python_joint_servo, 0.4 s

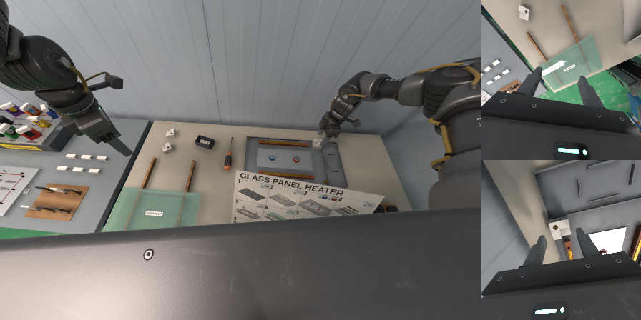R joints 88 40 -126 70 -54 11 42, 573 -433 919, 0 1 -100, -99 15 0, 58. L joints 132 46 -120 135 -72 21 -57, 392 303 1197, 0 0 -100, -79 -62 0, 70. Torso joints 872. Base. Camera 116 -4 1550, 49 -3 -87, -6 -100 0
right.servo_j([1.544, 0.691, -2.198, 1.217, -0.947, 0.193, 0.741])
right.gripper.move(0.058)
left.servo_j([2.307, 0.808, -2.088, 2.363, -1.252, 0.370, -0.989])
left.gripper.move(0.070)
torso.move(0.872)
base.move(0.000, 0.000, 0.000)

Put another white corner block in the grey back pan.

right.servo_j([1.552, 0.692, -2.196, 1.220, -0.957, 0.198, 0.741])
